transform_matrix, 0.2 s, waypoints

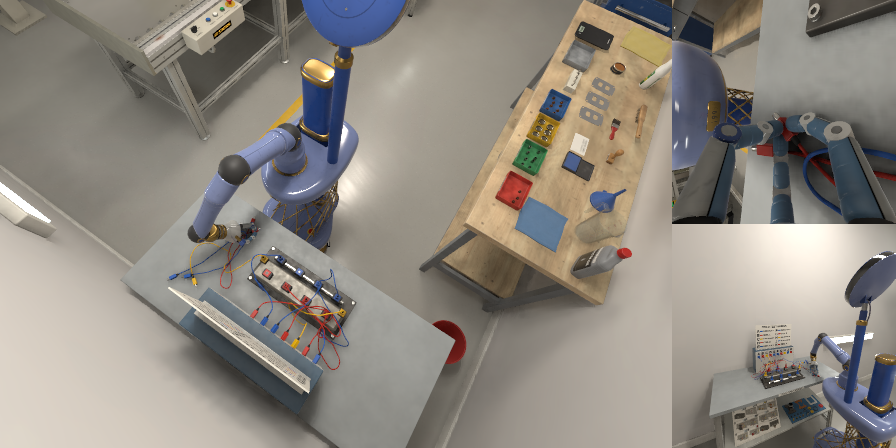R 396 46 16, -63 39 -67, 57 -36 -74, 8, tips 0 -10 142, 13 4 144, -12 2 143. Base. Camera 665 532 1315, -35 -15 -92, -54 84 7
matrix: 0.524 0.570 -0.633 0.396 0.851 -0.355 0.386 0.046 -0.005 -0.741 -0.671 0.016; gripper: 0.008; thumb: 0.000 -0.010 0.142; index: 0.013 0.004 0.144; middle: -0.012 0.002 0.143
base: 0.000 0.000 0.000

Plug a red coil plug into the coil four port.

matrix: 0.524 0.570 -0.632 0.396 0.852 -0.354 0.386 0.046 -0.004 -0.741 -0.671 0.016; gripper: 0.025; thumb: 0.000 -0.019 0.146; index: 0.018 0.012 0.148; middle: -0.019 0.011 0.148
